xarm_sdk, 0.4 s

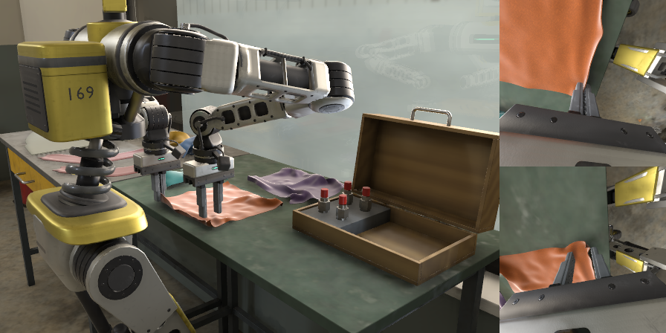R 221 -27 803, 0 0 -100, -100 -4 0, 32. L 199 183 784, 0 0 -100, -100 0 0, 2. Base. Camera -343 -896 1207, 59 76 -28, 78 -62 -1
right.set_servo_cartesian([220.7, -27.4, 802.7, 179.8, -0.1, -87.6])
right.set_gripper_position(244)
left.set_servo_cartesian([199.4, 182.8, 784.1, 180.0, 0.2, -90.1])
left.set_gripper_position(19)
base.move(0.0, 0.0, 0.0)

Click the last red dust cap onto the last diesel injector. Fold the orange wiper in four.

right.set_servo_cartesian([215.6, -26.7, 776.6, 179.8, -0.1, -86.6])
left.set_servo_cartesian([199.1, 183.0, 784.0, 179.9, 0.2, -90.1])
left.set_gripper_position(0)
base.move(-0.1, 0.0, 0.0)
